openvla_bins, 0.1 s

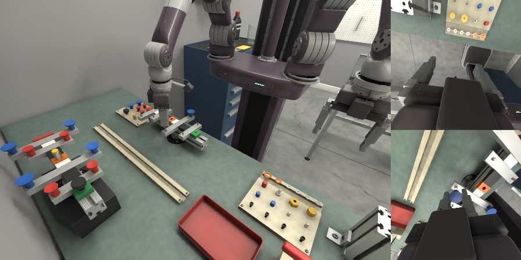R -111 -37 642, -3 79 61, -7 -61 79, 29. L 373 16 459, -2 80 61, -75 -41 51, 94. Base. Camera 501, 3 -79 -61

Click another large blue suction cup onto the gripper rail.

128 131 131 128 128 128 1 128 128 128 128 128 128 255 128 128 128
